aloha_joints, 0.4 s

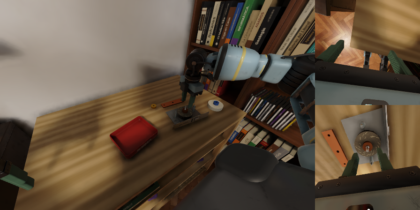R joints 144 70 -110 101 -83 87 -50, 499 -430 91, 1 1 -100, -98 18 -1, 46. L joints 135 47 -86 118 -77 97 -107, 441 193 159, 0 0 -100, 0 -100 0, 110. Torso joints 314. Base. Head -35 40. Camera 213 -49 445, 63 -44 -64, -57 -82 0
[2.360, 0.820, -1.502, 2.067, -1.336, 1.696, -1.873, 1.00, 2.507, 1.223, -1.922, 1.758, -1.457, 1.522, -0.873, 0.41, 0.314, 0.000, 0.000, 0.000, -0.610, 0.690]

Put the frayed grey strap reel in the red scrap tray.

[2.360, 0.819, -1.502, 2.067, -1.336, 1.696, -1.873, 1.00, 2.468, 1.224, -1.930, 1.761, -1.477, 1.482, -0.872, 0.41, 0.314, 0.000, 0.000, 0.000, -0.610, 0.690]
